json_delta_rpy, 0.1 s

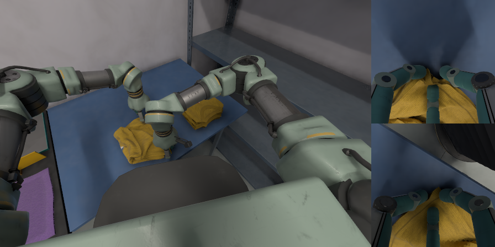R 351 8 18, 0 0 -100, -42 91 0, 21, tips 0 -17 147, 16 9 147, -16 9 147. L 550 100 16, 0 0 -100, 43 -90 -1, 23, tips 0 19 146, 17 -10 147, -17 -10 146. Base. Head -12 54. Camera 98 -14 550, 57 -12 -82, -20 -98 0

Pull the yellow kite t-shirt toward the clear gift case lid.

{"right": {"position": {"x": 0.9, "y": 0.8, "z": 0.0}, "grip": 0.08, "thumb": {"thumb_x": 0.0, "thumb_y": 1.7, "thumb_z": 0.0}, "index": {"index_x": -1.3, "index_y": -0.8, "index_z": 0.0}, "middle": {"middle_x": 1.5, "middle_y": -0.8, "middle_z": -0.1}}, "left": {"position": {"x": -1.1, "y": 0.0, "z": 0.0}, "grip": 0.11, "thumb": {"thumb_x": 0.0, "thumb_y": -1.4, "thumb_z": 0.0}, "index": {"index_x": -1.2, "index_y": 1.1, "index_z": 0.0}}}
